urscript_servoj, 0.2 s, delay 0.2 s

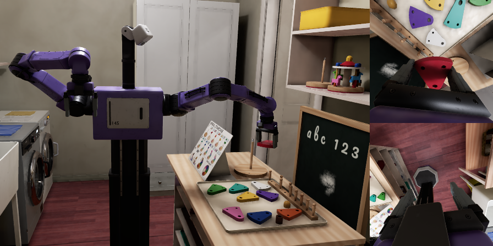R joints 151 47 61 114 -10 -114 95, 387 -174 1258, 0 0 -100, 0 -100 0, 94. L joints 116 27 -87 101 88 -73 25, 111 713 1053, -11 13 -99, -78 -62 0, 82. Torso joints 831. Base. Camera 1725 45 1505, -97 14 -21, 14 99 3
servoj([2.6300, 0.8268, 1.0671, 1.9860, -0.1731, -1.9958, 1.6574]) # right
rq_move(0) # right
servoj([2.0278, 0.4738, -1.5233, 1.7578, 1.5407, -1.2752, 0.4423]) # left
rq_move(31) # left
set_torso([0.831])
set_base([0.000, 0.000, 0.0000])

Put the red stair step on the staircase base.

servoj([2.6323, 0.8219, 1.0689, 1.9862, -0.1704, -1.9948, 1.6606]) # right
servoj([2.0298, 0.4810, -1.5245, 1.7550, 1.5412, -1.2744, 0.4372]) # left
rq_move(58) # left
set_base([0.078, 0.009, 0.2437])
